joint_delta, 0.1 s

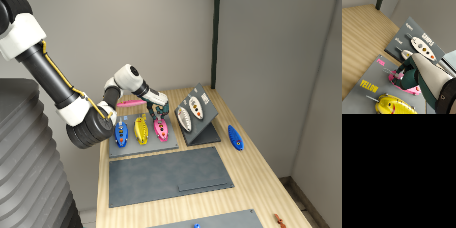R joints -10 28 100 -10 -83 82, 339 -473 36, 0 0 -100, 26 -97 0, 8, tips 15 29 125, 16 59 126, 6 44 74, -10 40 66, -21 39 59. Torso joints 430. Base. Camera -608 -618 646, 84 9 -53, 8 -100 -4

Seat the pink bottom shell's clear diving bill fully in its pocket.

R500500500500500500498t500500500i501494500m500500501r500499500l500500501 B500500500
